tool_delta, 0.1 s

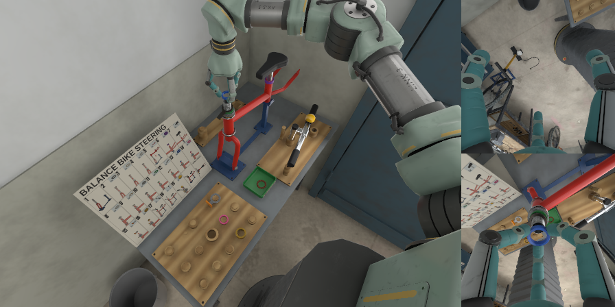R -28 497 565, 0 100 -1, 99 0 -15, 28, tips 0 -21 146, 19 12 146, -19 11 146. L -306 303 -157, 0 100 0, 57 0 82, 142, tips 0 82 147, 71 -41 147, -71 -41 147. Base. Camera 897, -3 82 57, 100 3 0

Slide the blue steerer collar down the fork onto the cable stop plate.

R500500510500501500485t500512495i484491493m515491493 L500500500 B500500500
